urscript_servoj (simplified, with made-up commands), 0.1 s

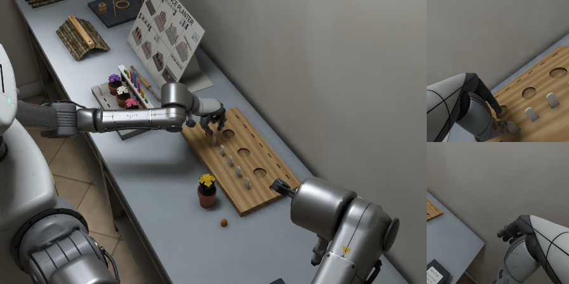R joints -1 101 23 105 -85 73 -160, 496 -460 515, 0 0 -100, 100 0 0, 104, tips 9 -10 133, 25 112 135, 7 113 135, -11 113 131. L joints 31 28 -36 86 16 -57 36, 740 208 102, 13 -2 -99, -98 14 -13, 6, tips 16 -35 134, 17 -67 135, 7 -47 80, -11 -44 71. Torso joints 892. Base. Camera -15 -723 1327, 43 53 -73, 79 -61 2
right: servoj([-0.0138, 1.7572, 0.4023, 1.8371, -1.4919, 1.2759, -2.7942])
right: rq_move(0)
right: set_thumb([0.009, -0.010, 0.133])
right: set_index([0.025, 0.112, 0.135])
right: set_middle([0.007, 0.113, 0.135])
right: set_ring([-0.011, 0.113, 0.131])
left: servoj([0.5373, 0.4900, -0.6232, 1.5017, 0.2771, -0.9894, 0.6305])
left: rq_move(241)
left: set_thumb([0.016, -0.035, 0.134])
left: set_index([0.017, -0.067, 0.135])
left: set_middle([0.007, -0.047, 0.080])
left: set_ring([-0.011, -0.044, 0.071])
set_torso([0.892])
set_base([0.000, 0.000, 0.0000])

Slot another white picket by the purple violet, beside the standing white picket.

left: servoj([0.5369, 0.4916, -0.6223, 1.5019, 0.2782, -0.9887, 0.6296])
left: rq_move(240)
left: set_index([0.016, -0.067, 0.135])
left: set_middle([0.007, -0.047, 0.079])
left: set_ring([-0.011, -0.044, 0.070])
set_base([0.000, 0.000, -0.0001])
